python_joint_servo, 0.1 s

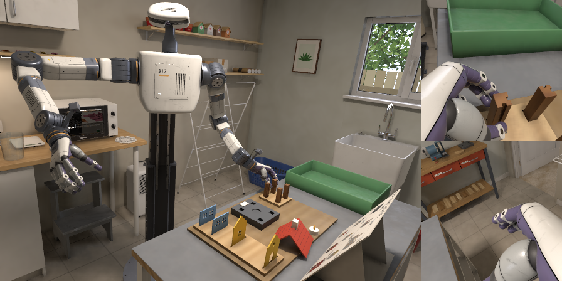R joints 95 75 -122 100 -120 5 -90, 600 -331 1170, 28 71 -64, 93 -37 0, 96, tips 15 -12 123, 21 106 124, 4 106 125, -13 107 122, -28 104 102. L joints -36 19 8 107 -38 -65 153, 278 510 910, 62 31 -72, 44 -90 0, 29, tips 15 -25 124, 24 -69 125, 6 -69 125, -10 -40 66, -22 -39 59. Torso joints 928. Base. Camera 1392 -275 1515, -89 34 -29, 34 94 7
right.servo_j([1.665, 1.301, -2.126, 1.750, -2.086, 0.089, -1.563])
right.gripper.move(0.096)
right.move_thumb(0.015, -0.012, 0.123)
right.move_index(0.021, 0.106, 0.124)
right.move_middle(0.004, 0.106, 0.125)
right.move_ring(-0.013, 0.107, 0.122)
right.move_little(-0.028, 0.104, 0.102)
left.servo_j([-0.635, 0.325, 0.132, 1.861, -0.671, -1.139, 2.675])
left.gripper.move(0.029)
left.move_thumb(0.015, -0.025, 0.124)
left.move_index(0.024, -0.069, 0.125)
left.move_middle(0.006, -0.069, 0.125)
left.move_ring(-0.010, -0.040, 0.066)
left.move_little(-0.022, -0.039, 0.059)
torso.move(0.928)
base.move(0.000, 0.000, 0.000)

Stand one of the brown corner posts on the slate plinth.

right.servo_j([1.670, 1.302, -2.130, 1.751, -2.082, 0.089, -1.566])
left.servo_j([-0.620, 0.326, 0.129, 1.840, -0.672, -1.132, 2.676])
left.gripper.move(0.027)
left.move_thumb(0.014, -0.025, 0.124)
left.move_index(0.024, -0.070, 0.125)
left.move_middle(0.006, -0.068, 0.125)
left.move_ring(-0.011, -0.040, 0.066)
left.move_little(-0.021, -0.039, 0.059)
